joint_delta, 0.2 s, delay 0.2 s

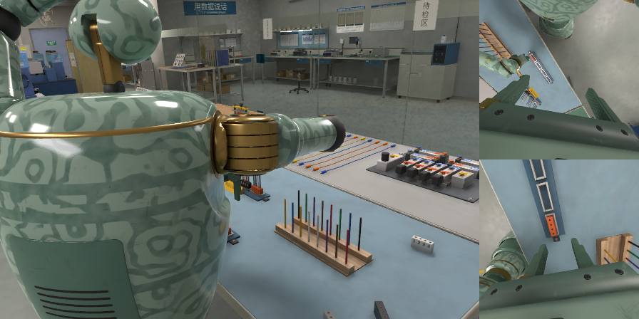R joints 85 35 -91 113 -135 104 0, 417 -122 932, 1 0 -100, 71 -71 0, 47. L joints 152 25 -93 89 -93 141 -162, 333 104 1368, 0 0 -100, 0 100 0, 110. Torso joints 340. Base. Camera -527 -325 1405, 93 16 -34, 15 -99 -6

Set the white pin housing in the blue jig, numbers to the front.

R531673500561546490383500 B500500500
